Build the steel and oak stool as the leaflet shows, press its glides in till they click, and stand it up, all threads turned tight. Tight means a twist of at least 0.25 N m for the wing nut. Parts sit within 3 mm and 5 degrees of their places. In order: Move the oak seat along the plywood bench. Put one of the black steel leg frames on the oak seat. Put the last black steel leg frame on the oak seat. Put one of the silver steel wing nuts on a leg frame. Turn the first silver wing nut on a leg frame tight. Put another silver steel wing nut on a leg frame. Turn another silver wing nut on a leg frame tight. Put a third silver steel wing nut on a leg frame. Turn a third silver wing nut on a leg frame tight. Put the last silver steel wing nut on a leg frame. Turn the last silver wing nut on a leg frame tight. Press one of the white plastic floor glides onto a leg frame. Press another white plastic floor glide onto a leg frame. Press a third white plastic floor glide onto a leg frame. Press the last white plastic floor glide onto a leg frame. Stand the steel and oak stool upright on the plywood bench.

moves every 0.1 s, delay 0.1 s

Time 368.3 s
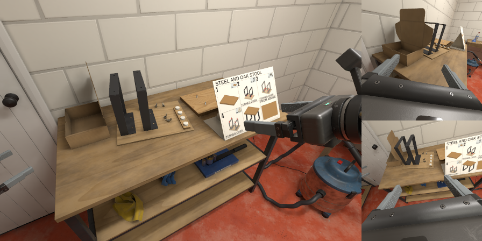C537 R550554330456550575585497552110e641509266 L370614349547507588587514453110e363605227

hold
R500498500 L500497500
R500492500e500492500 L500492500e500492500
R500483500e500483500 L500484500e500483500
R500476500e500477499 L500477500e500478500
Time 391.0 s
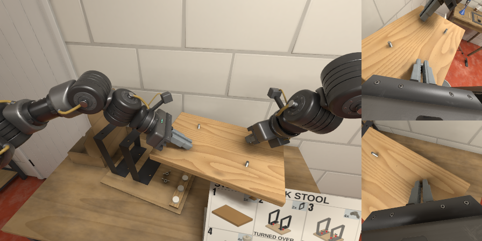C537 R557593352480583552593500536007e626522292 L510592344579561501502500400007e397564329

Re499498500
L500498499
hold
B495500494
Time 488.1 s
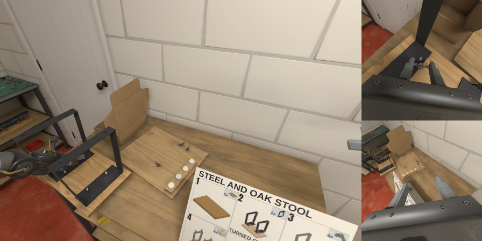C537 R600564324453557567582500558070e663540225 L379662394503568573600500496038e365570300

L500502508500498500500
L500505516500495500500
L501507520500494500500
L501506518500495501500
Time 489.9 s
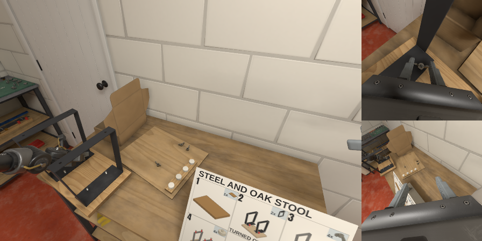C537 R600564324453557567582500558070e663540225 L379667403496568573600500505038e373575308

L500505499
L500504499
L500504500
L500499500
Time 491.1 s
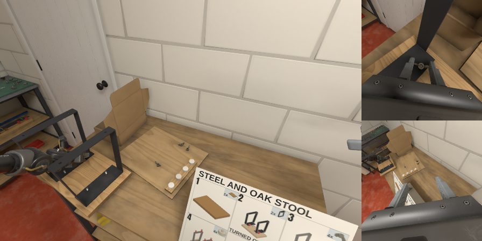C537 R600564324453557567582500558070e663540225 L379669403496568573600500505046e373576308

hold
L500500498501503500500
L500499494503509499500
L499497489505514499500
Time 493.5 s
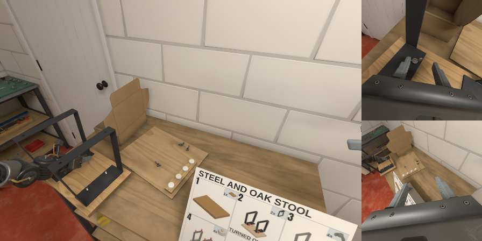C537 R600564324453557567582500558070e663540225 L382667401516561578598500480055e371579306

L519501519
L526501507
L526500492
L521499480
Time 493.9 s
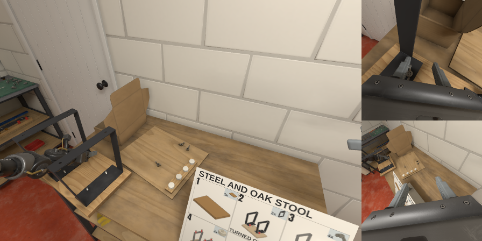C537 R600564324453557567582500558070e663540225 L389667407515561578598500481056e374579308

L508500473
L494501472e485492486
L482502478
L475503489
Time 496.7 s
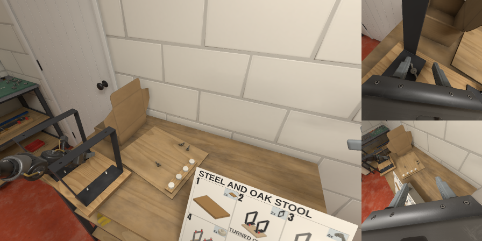C537 R600564324453557567582500558070e663540225 L386668407516561577598500480056e375580309

L520499483
L510499474
L497501471
L487502474
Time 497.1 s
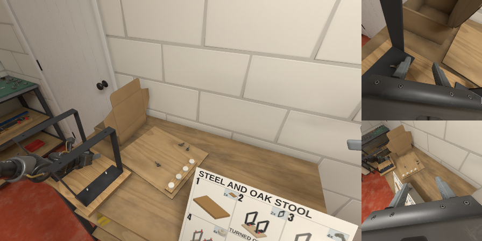C537 R600564324453557567582500558070e663540225 L393667400516561578598500480056e371577305

L478503485
L475502499
L479501508
L486501511
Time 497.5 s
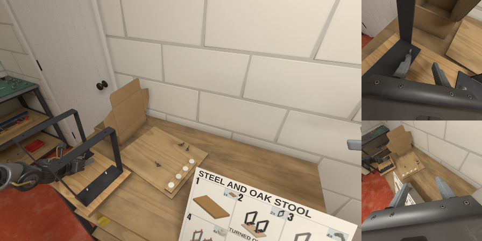C537 R600564324453557567582500558070e663540225 L385668396516561578598500480055e368577303

L493500508
L498500503
L496500499
L492500497500499500494
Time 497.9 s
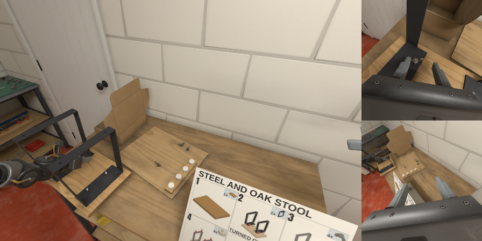C537 R600564324453557567582500558070e663540225 L382668399516561577598500480056e369578303

L491501500499495500500
L492502505497491500500
L497502508496487500500
L499503509496484500500
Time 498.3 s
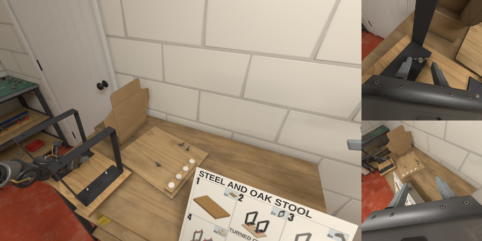C537 R600564324453557567582500558070e663540225 L379669399509563577599499489049e370578304

L500503508495483500500
L500503507495484501500
L500501505497489501500
hold
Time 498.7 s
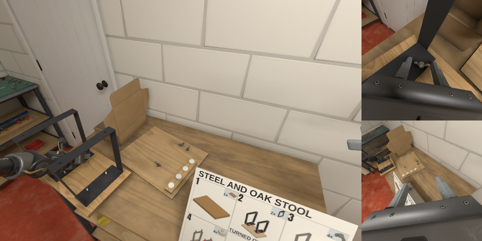C537 R600564324453557567582500558070e663540225 L379670403491568573599500512049e374578309

hold
L499500499500500500460
L500500499500500500460
L500500500500500500460
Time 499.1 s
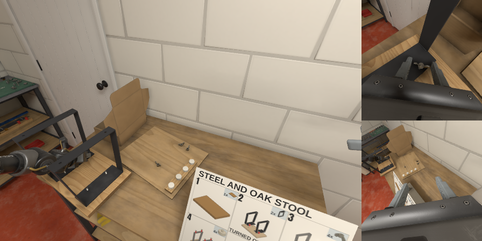C537 R600564324453557567582500558070e663540225 L379670403490568572599500514049e374578309

L500500500500500500460
L500500500500500500490
L500500500500500500490
L500500500500500500490
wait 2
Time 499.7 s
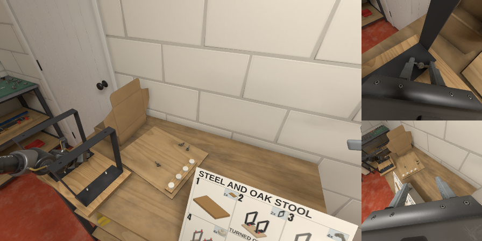C537 R600564324453557567582500558070e663540225 L379670403490568572599500514038e374578309

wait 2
L500500500500505500500
L500500500500509500500e499498500
L500500500500510500500
L500500500500510500500
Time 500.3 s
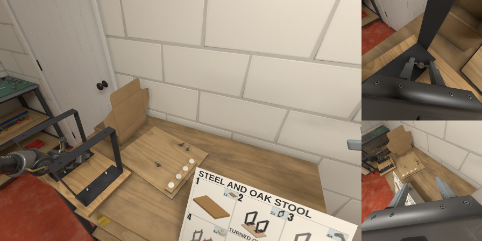C537 R600564324453557567582500558070e663540225 L379670403497568573600500505038e373577309

L501500500500511500500
L501500500500511500500
L501500500500511500500
L501500500500511500500
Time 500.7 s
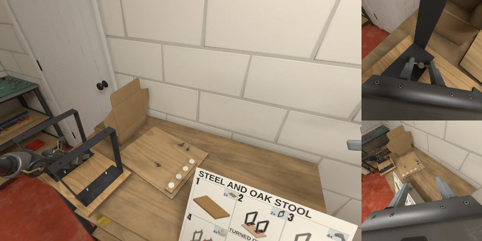C537 R600564324453557567582500558070e663541225 L379670403508568573599500490038e373578308

hold
L500500500501503500500
hold
hold
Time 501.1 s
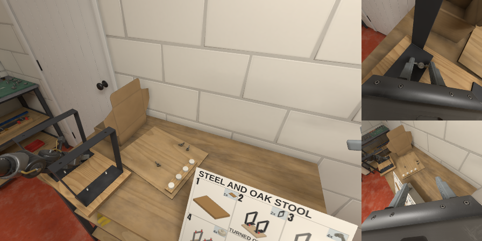C537 R600564324453557567582500558070e663540225 L379670403512568573599500484038e373578308

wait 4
L500501501
hold
hold
hold
L500500500500504500500
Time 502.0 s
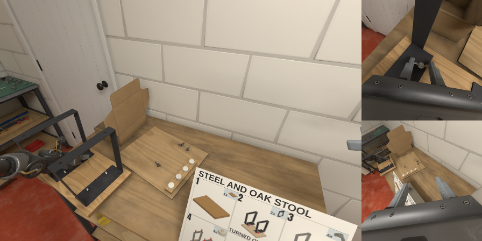C537 R600564324453557567582500558070e663541225 L379670403512568573599500484038e373578308

L500500500500508500500
L500500500500510500500
L500500500500509500500
L500500500500507500500
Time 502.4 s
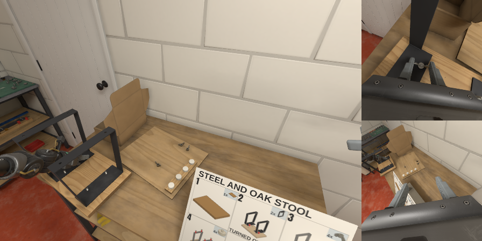C537 R600564324453557567582500558070e663540225 L379670403518568571597500475038e373579308

L500500500500506500500
hold
L500500500500504500500
L500500500500504500500
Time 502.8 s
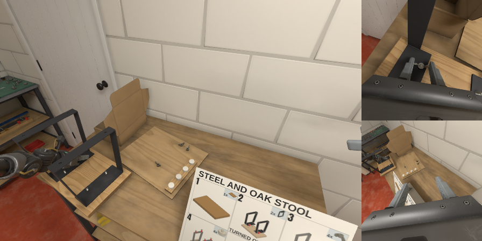C537 R600564324453557567582500558070e663540225 L379670403523568570595500469038e374580308

L500500500500504500500
hold
hold
L500500499500502500514
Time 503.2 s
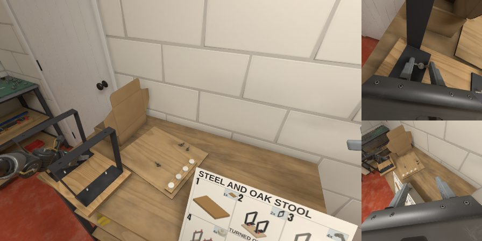C537 R600564324453557567582500558070e663540225 L379670403524568569594500467038e374580308

hold
hold
hold
L500500500
hold
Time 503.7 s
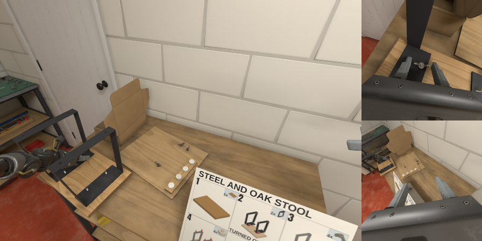C537 R600564324453557567582500558070e663540225 L379670403525568569594500466052e375581308

L501498500
L502487500
L504475498
L513467491500499501500
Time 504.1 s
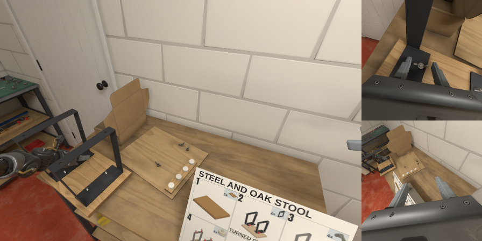C537 R600564324453557567582500558070e663540225 L380667403526568569594500466052e372576307

L524464484500498501500
L528462482499497500500
L525459484499498500500
L517455490
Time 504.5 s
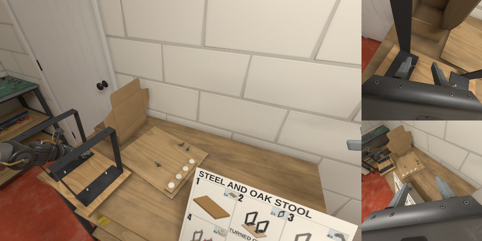C537 R600564324453557567582500558070e663540225 L389652397523568569595500469052e363563299

L509452495500500500500
L503449498
L501447500
L501446501
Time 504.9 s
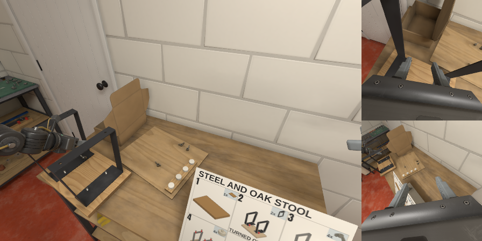C537 R600564324453557567582500558070e663540225 L393631394522568570595501469052e358555292

L501448501
L504452502499501500500
L509457505499503500500
L520469511500507500500
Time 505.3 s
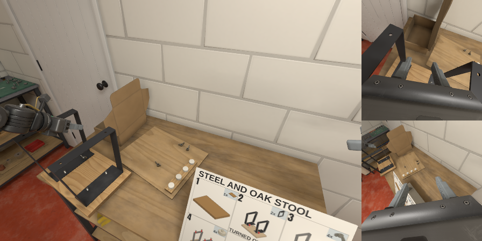C537 R600564324453557567582500558070e663540225 L394610395523569569595500468052e357550290

L531481518500510500500
L541492522500514500500
L547497525500516500500e525489535
L549500525500517500500e529491537
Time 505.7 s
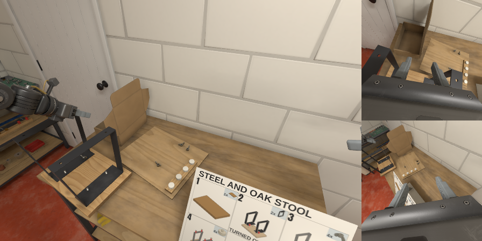C537 R600564324453557567582500557070e663541225 L408602402534569564588500453052e365546302

L547499524500516500500
L537501518500513500500
L526500513500509500500
L512500506
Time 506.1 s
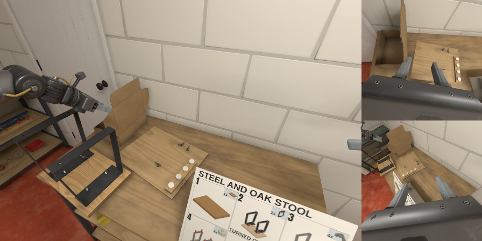C537 R600564324453557567582500557070e663540225 L426602412547569555576500435052e376544314

hold
L499499499
hold
hold
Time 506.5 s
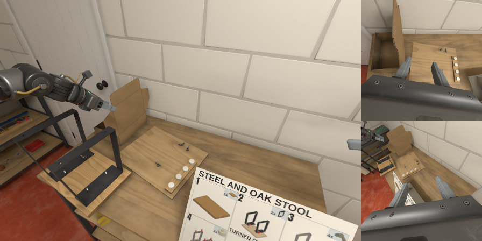C537 R600564324453557567582500558070e663540225 L428602413548569554575500434052e377544315

hold
B500500496
L500500500 B500500484
B500500466
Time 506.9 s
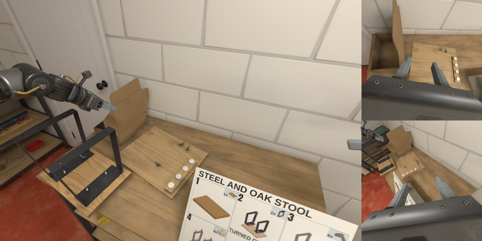C537 R600564324453557567582500558070e663540223 L428602413548569554575500434052e378544316

R502500498 L503499500500501500500 B500500451
L505499500 B500500441
R504501499 L504499500 B500500436
B500500436
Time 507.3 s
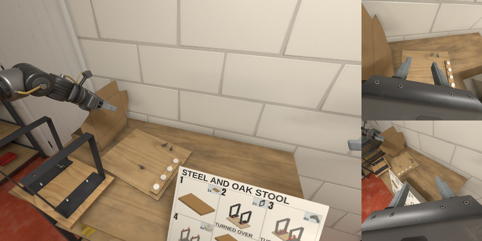C537 R601564324453557567582500557070e663541220 L428602413549569554574500433052e379544318

R499499499 B500500441
B500500451
B500500465
R498500501 B500500482
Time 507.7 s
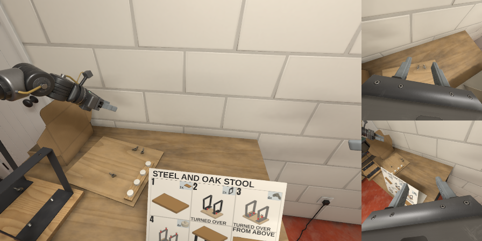C537 R601564324453557567582500558070e663541223 L428602413548569554574500433052e378544316

L498500500
L496501500
hold
R499500500 L499500499
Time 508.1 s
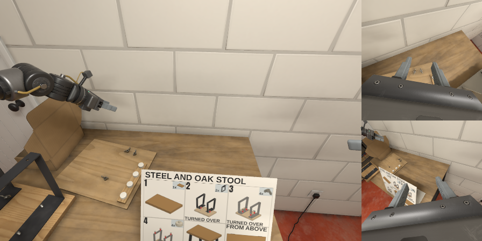C537 R600564324453557567582500558070e663541225 L428602413548569554574500433052e377544315

hold
R501500500
hold
hold
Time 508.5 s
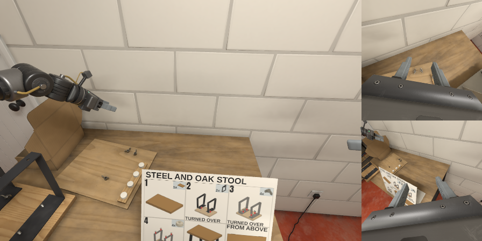C537 R600564324453557567582500558070e663540225 L428602413548569554574500433052e376544315

L499502500
L499512500
L499524500
L499538501500499500500
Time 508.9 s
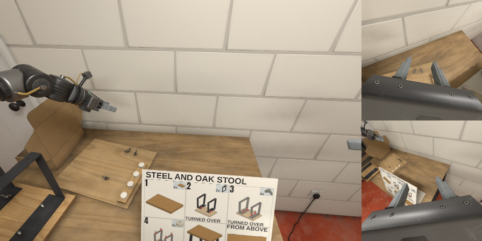C537 R600564324453557567582500558070e663540225 L428606413548569554574500433052e377546315

L499545502
L498549502501499499500
L498549502
L501549502500499500500
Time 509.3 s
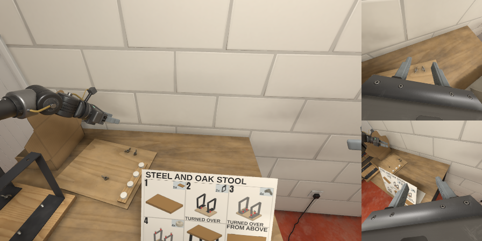C537 R600564324453557567582500558070e663540225 L427625413548568555575500434052e379557317

L503548503500499500500
L504548504
L505548505
L505548506
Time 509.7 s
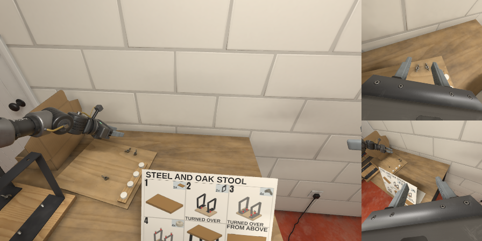C537 R600564324453557567582500558070e663540225 L428645415548568555576500435052e385570321

L504546505
L503537504
L503526502
L502513501
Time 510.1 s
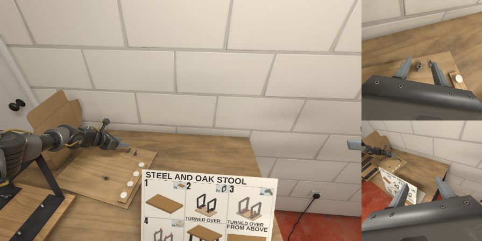C537 R600564324453557567582500557070e663540225 L430663417548568555576500435052e394582324

L500504500
hold
hold
hold
L502508502500502500500
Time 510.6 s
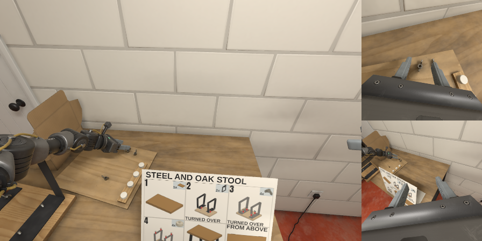C537 R600564324453557567582500558070e663540225 L430665417548568555576500435052e395583324

L504517504500504500500
L505521504500504500500
L504519503500504500500
L503515502
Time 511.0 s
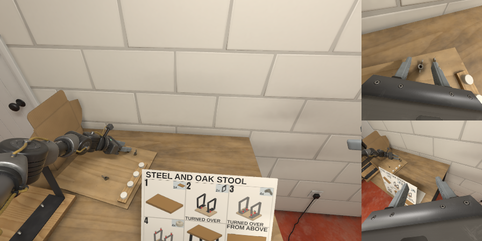C537 R600564324453557567582500557070e663540225 L431672419551568553572500431052e405591326

L501512500
hold
L499502500
hold
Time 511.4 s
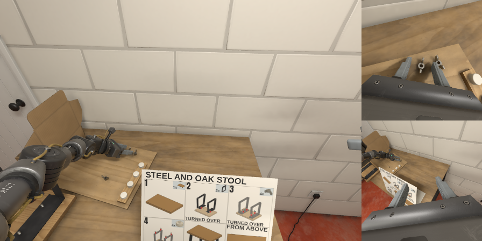C537 R600564324453557567582500558070e663540225 L432676419552568552571500430052e410595326

L500500500500500500460
L500500500500500500460
L500500500500500500460
L500500500500500500460
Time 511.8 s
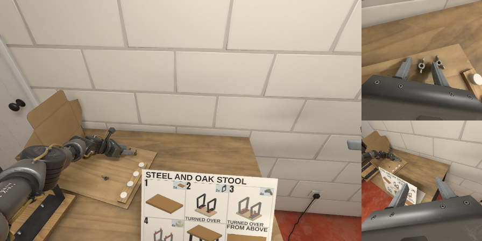C537 R600564324453557567582500558070e663540225 L432676419552568552571500430036e410595326

L500499500500500500471
hold
hold
hold
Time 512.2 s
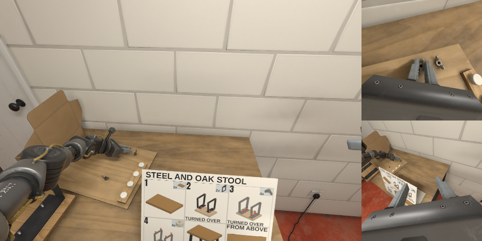C537 R600564324453557567582500558070e663540225 L432676419552568552571500430015e410595326

L499488499
L498474498
L495459495
L494449492
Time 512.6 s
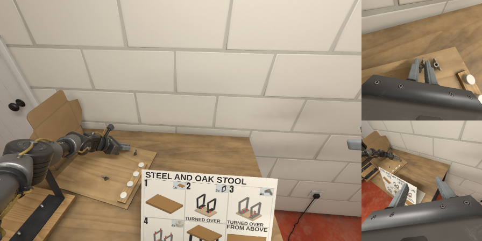C537 R600564324453557567582500558070e663540225 L431666418551568553572500430015e399584325

L493444491
L493443491e468454490
L492443491e472456488
L489447489
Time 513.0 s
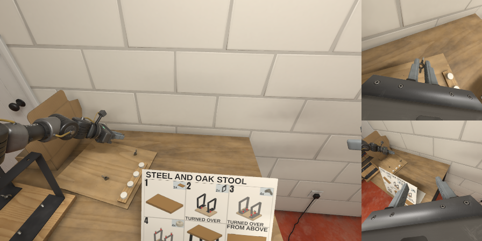C537 R600564324453557567582500558070e663540225 L428642415551568553572500430015e384565321

L480454485500499500500
L471462481500498500500
L463468477500497500500
L458472474499497500500
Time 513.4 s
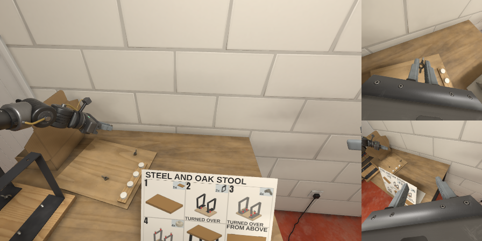C537 R600564324453557567582500558070e663540225 L417625407549568554574500432015e371555310

L456473473499497500500
L457473473500497500500
L457474474500497500500
L456474474500497500500
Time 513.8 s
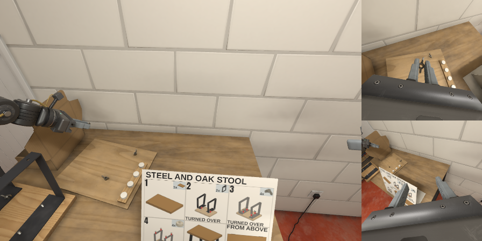C537 R600564324453557567582500558070e663540225 L399614395547568556577500436015e360551294

L456474473500497500500
L458475474499497500500
L466479479499497500500
L477486486500498500500
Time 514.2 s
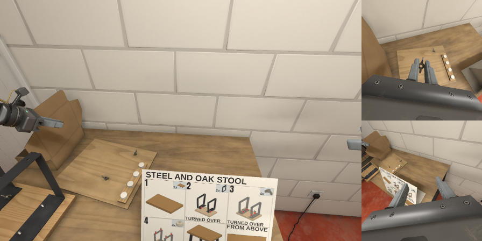C537 R600564324453557567582500558070e663540225 L382604384544568558580500440015e353551281

L488493494500499500500
hold
hold
hold
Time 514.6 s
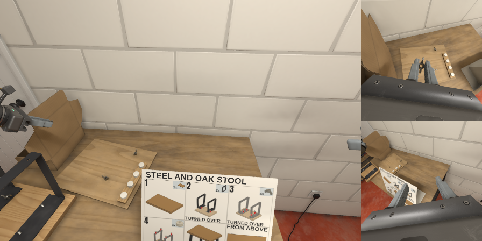C537 R600564324453557567582500558070e663540225 L379602383544568559580500440015e352551278

B499500501
B493500511
B483500528
R498499498 L497498496 B474499545
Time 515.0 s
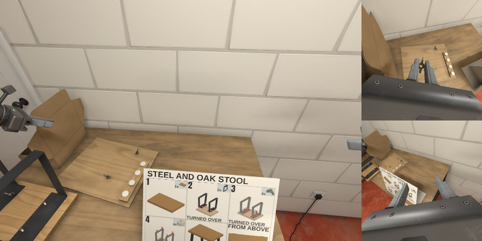C537 R600565324453557567582500558070e662540223 L379602382543569558580500440015e351551277

R496497495 B470499551
B472499546
B480499532
hold
